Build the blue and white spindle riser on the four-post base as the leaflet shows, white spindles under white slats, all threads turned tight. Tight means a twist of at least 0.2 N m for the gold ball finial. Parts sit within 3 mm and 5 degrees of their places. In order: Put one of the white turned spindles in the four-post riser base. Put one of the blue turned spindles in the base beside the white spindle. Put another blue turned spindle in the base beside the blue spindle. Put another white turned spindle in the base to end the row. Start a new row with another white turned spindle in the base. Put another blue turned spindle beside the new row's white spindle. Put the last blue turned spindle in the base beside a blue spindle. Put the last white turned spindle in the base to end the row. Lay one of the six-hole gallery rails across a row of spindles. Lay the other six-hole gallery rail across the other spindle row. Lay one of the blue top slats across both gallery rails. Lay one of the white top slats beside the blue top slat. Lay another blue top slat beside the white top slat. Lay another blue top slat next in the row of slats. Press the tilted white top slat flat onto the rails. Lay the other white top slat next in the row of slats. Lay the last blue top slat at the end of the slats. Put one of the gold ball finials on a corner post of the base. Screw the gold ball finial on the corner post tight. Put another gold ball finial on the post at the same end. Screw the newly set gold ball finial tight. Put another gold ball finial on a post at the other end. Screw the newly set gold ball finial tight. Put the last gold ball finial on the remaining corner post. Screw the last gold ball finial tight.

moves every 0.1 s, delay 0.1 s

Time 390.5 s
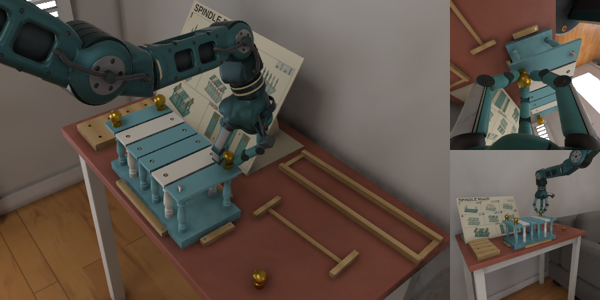C539 R505652433474596511411472535022t500480653i517510652m483510653e458578388

R498499498499557501500t500510496i490494495m512493494
R498499498500557501500t500511495i488493494m513492493
R498499499500557500500t500512495m514491492
R497499499499557500500
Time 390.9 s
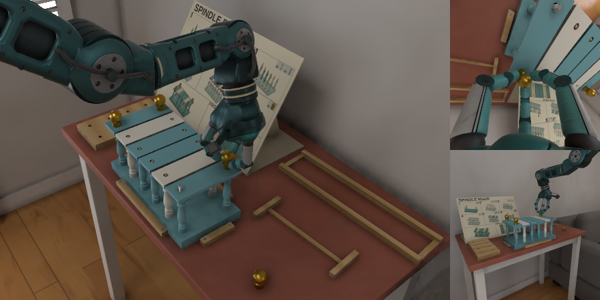C539 R505652433491596527468471590022t500480652i516509652m484509652e459577388

R497499499500557500500
R497499500500557501500
R497499500500557501500
R497499501500557501500
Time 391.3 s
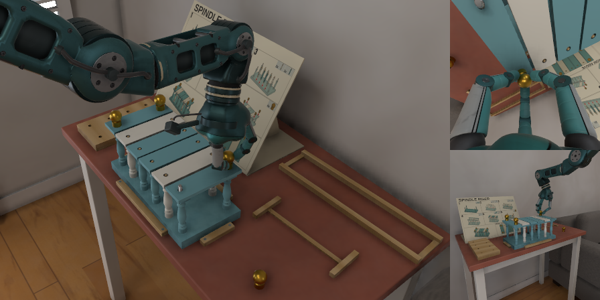C539 R505652433514596525547472584022t500480652i516509652m484509652e459577389

R498499501500557500500
R498499501500557500500
R498499502501557500500
R499499502501557500500
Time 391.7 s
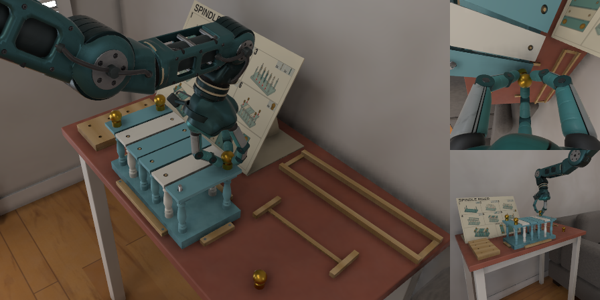C539 R505652433528596505594471520022t500480652i516510652m484510653e459576389

R499499502501558500500
R500499502501558500500i487492493
R500499502501557500500
R501499502501557499500
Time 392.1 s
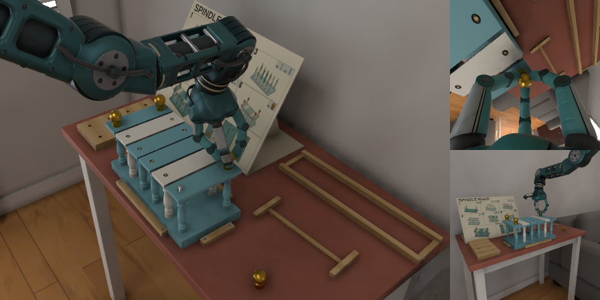C539 R505652433522596482577472443022t500480652i517510652m484509652e460576389

R501499502500558499500
R501499501500558499500
R502499501501557499500i487492493m513491493
R502499500501557498500
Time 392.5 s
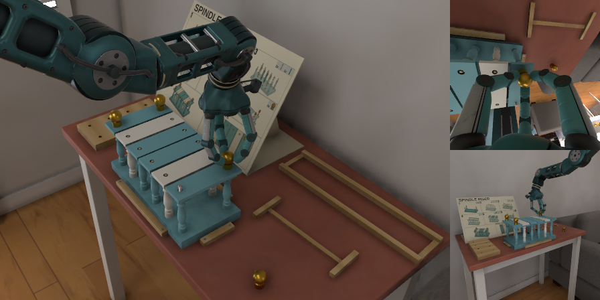C539 R505652434501596471507471404022t500480652i517510652m484509652e459576388

R502499500500558498500
R502499500500554499500
R501499500500534499500
hold
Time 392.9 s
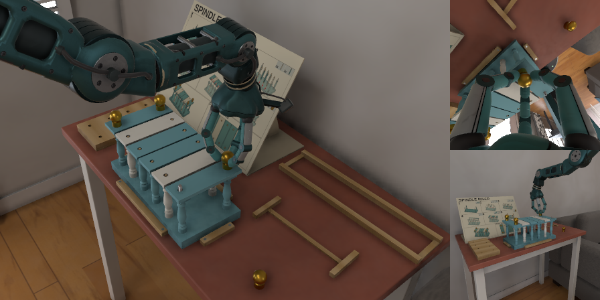C539 R505652434482596478443471423022t500480652i517510652m484509652e459577388

hold
hold
Rt500506498i493496497m507496497
R500499500500496499500t500499500i499500500m500500501
R499499500500476499500i501500500m499500500
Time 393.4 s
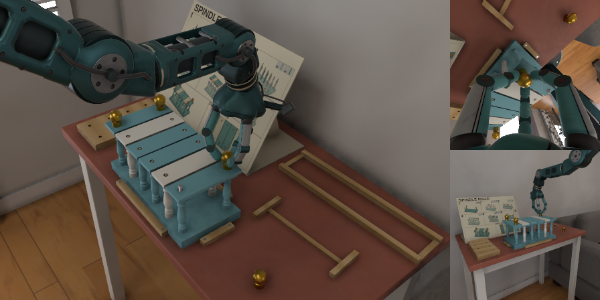C539 R505652434482596478442471424023t500480653i517510652m484509653e459577388

R498500501500455499500t500499500i501501500m499501500
R498500501500444499500t500499499i502501499m498501499
R499500500500443500500t500498499i502501499m497502499
R499500500500443500500t500496500i502501499m497502500
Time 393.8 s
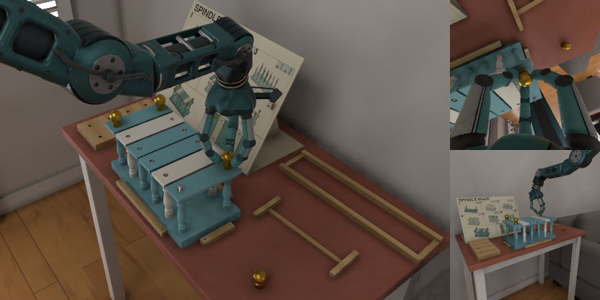C539 R504652434500596472500472404028t500477652i520512653m482510652e459577388

R500499499500443500500t500498500
R499500498500442500500m497501500
R499500498500443501500m498501500
R499500498500443501500
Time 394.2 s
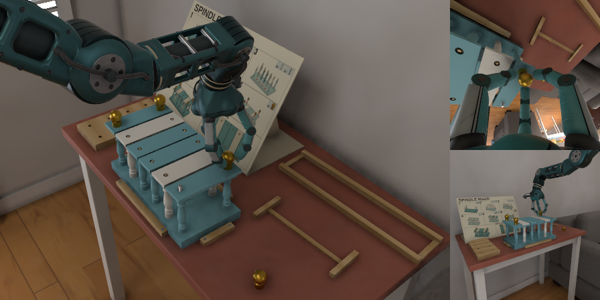C539 R504652433522596481573471438033t500475652i522512652m479512652e459577388

R501499498500443500500
R500500498500443500500
R500500498500443501500
R501500498500443500500
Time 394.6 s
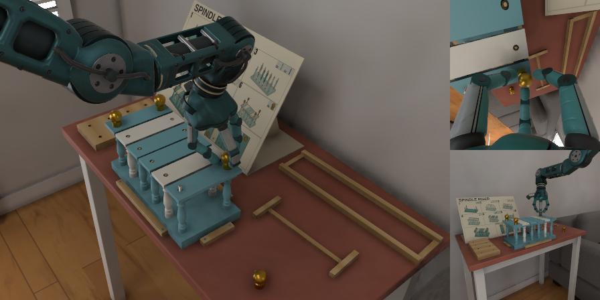C539 R505652433528596504595471513033t500475652i522512652m478512652e459577388

R501499499500443500500
R501500499499443500500
R501500500499443500500
R501500500500443500500
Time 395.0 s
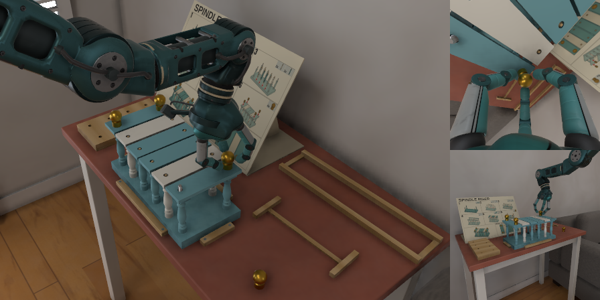C539 R505652433518596522561471574033t500475652i522512652m478512652e459576388

R502499500500443500500
R502500500500443500500
R502500501500442499500
R501500501500443499500
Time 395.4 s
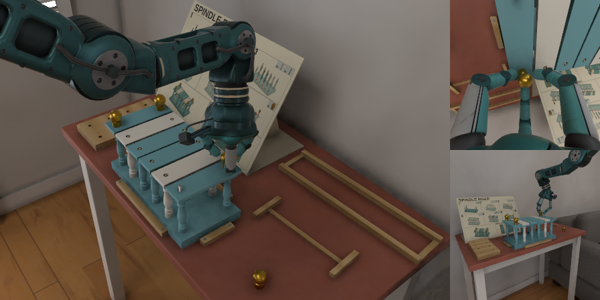C539 R505652433492596528474471592033t500475652i522512652m478512652e459576389

R501500501500443499500
R501500502500443500500
R500500502500443500500
R500500502500443500500
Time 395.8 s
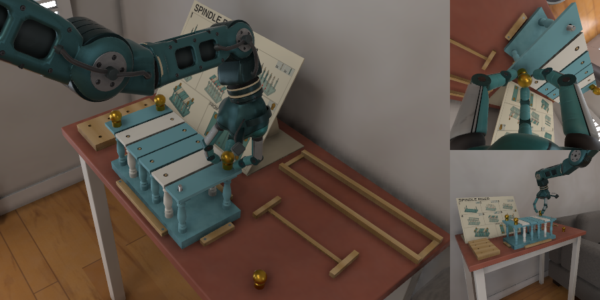C539 R505652433474596512413471541033t500475652i522512652m478512652e459576389

R500500502500447499500
R501500501501467499500
R500500499501488500500
R500500498500498500500
